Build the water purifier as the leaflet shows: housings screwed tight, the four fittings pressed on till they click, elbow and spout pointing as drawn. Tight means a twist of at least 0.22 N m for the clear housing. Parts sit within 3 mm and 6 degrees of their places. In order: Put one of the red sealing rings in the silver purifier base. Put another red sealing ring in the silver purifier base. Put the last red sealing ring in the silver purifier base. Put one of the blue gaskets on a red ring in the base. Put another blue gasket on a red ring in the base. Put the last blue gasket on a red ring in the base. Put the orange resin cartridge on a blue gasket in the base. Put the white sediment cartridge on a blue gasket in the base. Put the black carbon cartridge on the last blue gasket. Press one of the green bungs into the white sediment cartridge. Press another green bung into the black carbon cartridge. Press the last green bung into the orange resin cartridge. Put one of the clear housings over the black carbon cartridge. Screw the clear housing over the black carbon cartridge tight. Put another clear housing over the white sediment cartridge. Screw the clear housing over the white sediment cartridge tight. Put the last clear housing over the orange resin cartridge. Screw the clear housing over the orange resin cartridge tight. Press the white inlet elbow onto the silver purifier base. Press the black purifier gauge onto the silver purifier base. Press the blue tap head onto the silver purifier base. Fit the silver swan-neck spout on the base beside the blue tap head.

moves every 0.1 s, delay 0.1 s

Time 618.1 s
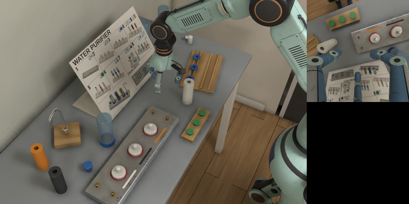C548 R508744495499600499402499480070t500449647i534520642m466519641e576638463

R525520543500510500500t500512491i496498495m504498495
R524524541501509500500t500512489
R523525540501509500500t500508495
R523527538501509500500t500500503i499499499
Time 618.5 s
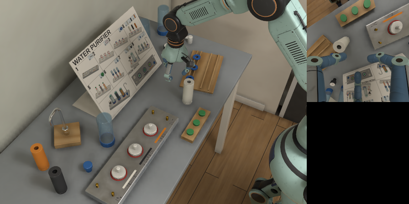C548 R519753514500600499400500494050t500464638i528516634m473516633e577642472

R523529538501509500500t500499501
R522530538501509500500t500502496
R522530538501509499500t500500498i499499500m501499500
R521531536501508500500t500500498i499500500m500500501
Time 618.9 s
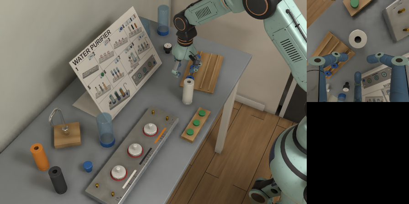C548 R529765531500600499400500508047t500467637i527515633m473516632e577649484

R519533532500507500500t500500499m501499500
R514531523500505500500t500502498i500501500m499500500
R508527513501504500500t500502498
R503516505i501500500m500501500
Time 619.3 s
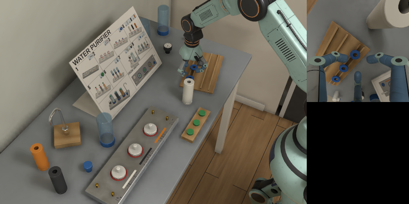C548 R537779544500600499402500519046t500467634i526515633m474515633e577659495

Rt500501499
hold
hold
hold
hold
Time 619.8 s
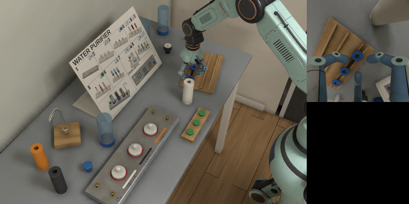C548 R538783546500600500402500520046t500469633i527515633m473516633e577662496

hold
R501505500
R501511500
R501513500500501500500
R501512500
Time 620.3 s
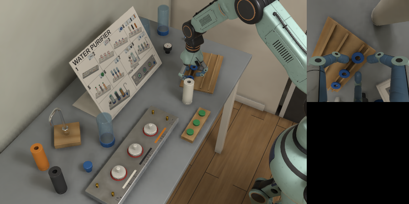C548 R538786546500600500402500521046t500469633i527515633m473516633e576663497

R501512499
R501512499
R500507500
hold
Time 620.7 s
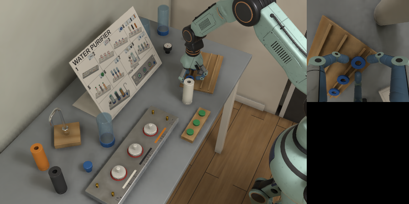C548 R539791545500600500402500521046t500469633i527515633m473516633e575666498

hold
Rt500505500i495497500m505497500
Rt500511500i489494500m510493500
Rm510494500
Rt500505500i495497500m505497500
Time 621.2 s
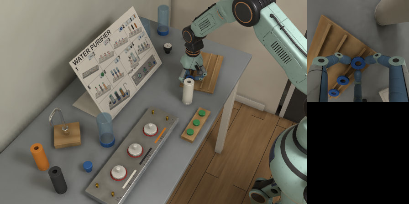C548 R538791546500600500402500521031t500476633i521512633m479512633e575667498

Rt500498499i499499499m501499499
Rt500500498i496498497m504498497
Rt500501498i495498497m505498497
Ri496498498
hold
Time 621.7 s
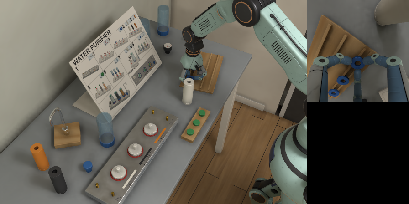C548 R539791546500600500402500521028t500477632i519510633m481510633e575667498

Rm504498498
hold
R500498500
R499486500500499500500
R497472498500497500500
R491464493500494500500
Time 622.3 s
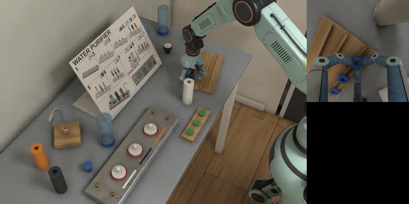C548 R538789546500600500402500521028t500477632i519510633m481510633e576665498

R484464486500492500500
R474471478500491500500
R466479472500490500500
R462487468499489499500
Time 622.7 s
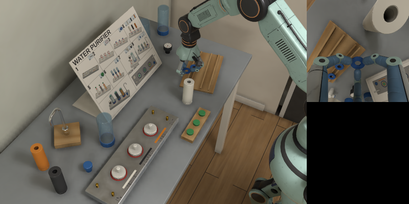C548 R531774540500600500400500510028t500477632i519510633m481510633e576656490

R461494466499489500500
R462498464500488500500
R465498461500487500500
R469498458500488501500
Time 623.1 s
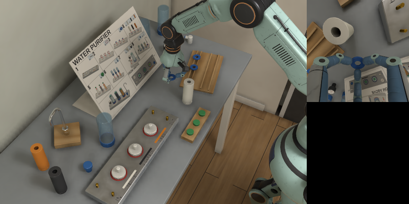C548 R515770525501600500400501492028t500477632i519510633m481510633e569656482

R473499455499488501500
R477499453499488500500
R481498452500488500500
R485498450500488500500
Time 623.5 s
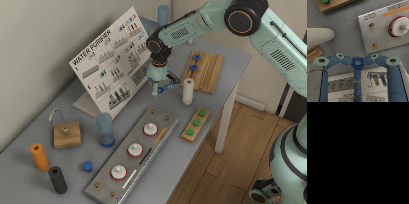C548 R503770505500600500403500474028t500477632i519510633m481510633e563655472

R488499449499489500500
R490502449499490500500
R490506452500490500500
R493512464500492500500
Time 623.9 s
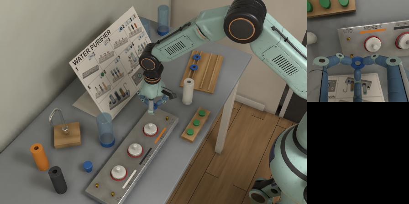C548 R497770483500600500409500458028t500477632i519510633m481510633e560653461

R495516477499495500500
R498511490
hold
R500500500
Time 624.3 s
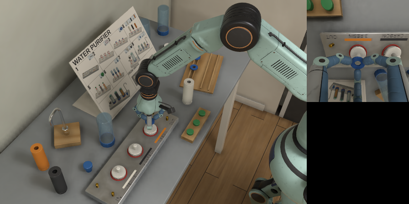C548 R495775472501600500413501451028t500477632i519510633m481510633e557655456

hold
hold
R500500500
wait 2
R501504500500499501500
R501509500
